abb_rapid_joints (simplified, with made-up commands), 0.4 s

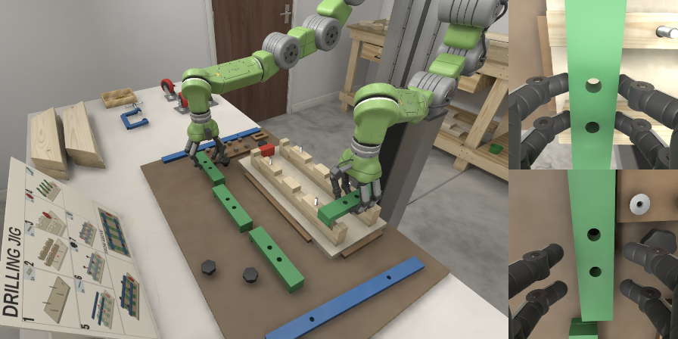R joints -5 39 30 20 145 108 -29, 660 -149 929, 0 0 -100, -100 1 0, 48, tips 19 -32 147, 18 32 147, -18 32 147, -18 -32 146. L joints 12 -30 86 52 53 -138 131, 451 273 979, 0 0 -100, 0 -100 0, 31, tips 18 23 145, 18 -24 146, -18 -24 146, -18 23 146. Torso joints 795. Base. Camera 920 598 1481, -40 -68 -61, -86 52 -1
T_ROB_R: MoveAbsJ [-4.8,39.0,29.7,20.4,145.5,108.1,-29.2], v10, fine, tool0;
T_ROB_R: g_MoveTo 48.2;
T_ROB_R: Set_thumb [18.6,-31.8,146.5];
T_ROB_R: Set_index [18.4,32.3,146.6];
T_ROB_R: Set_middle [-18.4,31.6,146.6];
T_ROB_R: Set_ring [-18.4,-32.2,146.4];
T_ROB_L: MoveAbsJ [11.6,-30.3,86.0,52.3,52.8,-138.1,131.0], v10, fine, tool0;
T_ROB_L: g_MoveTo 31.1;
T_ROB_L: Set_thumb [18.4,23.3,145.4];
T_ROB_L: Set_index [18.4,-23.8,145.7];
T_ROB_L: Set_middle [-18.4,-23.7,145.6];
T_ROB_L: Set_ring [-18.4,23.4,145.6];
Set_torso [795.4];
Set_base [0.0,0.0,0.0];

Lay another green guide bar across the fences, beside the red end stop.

T_ROB_R: MoveAbsJ [-4.1,39.9,25.2,20.7,147.6,103.5,-28.4], v80, fine, tool0;
T_ROB_R: g_MoveTo 48.7;
T_ROB_R: Set_index [18.4,33.0,146.6];
T_ROB_R: Set_middle [-18.4,32.4,146.5];
T_ROB_R: Set_ring [-18.4,-32.3,146.3];
T_ROB_L: MoveAbsJ [15.7,-29.3,85.2,49.7,58.3,-136.8,128.2], v50, fine, tool0;
T_ROB_L: g_MoveTo 16.3;
T_ROB_L: Set_thumb [18.4,-5.5,131.7];
T_ROB_L: Set_index [18.4,18.1,122.7];
T_ROB_L: Set_middle [-18.4,18.2,122.6];
T_ROB_L: Set_ring [-18.4,-17.4,122.8];
Set_base [-0.1,-0.2,0.0];
